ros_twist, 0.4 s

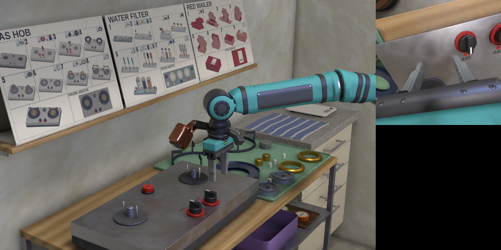R 654 503 148, -2 1 -100, 5 100 1, 60. Camera -75 1906 831, 49 -81 -31, -86 -51 0

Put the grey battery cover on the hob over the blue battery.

twist: {linear: {x: 0.047, y: -0.264, z: -0.036}, angular: {x: 0.01, y: 0.10, z: 0.00}}
gripper: {position: 0.060}
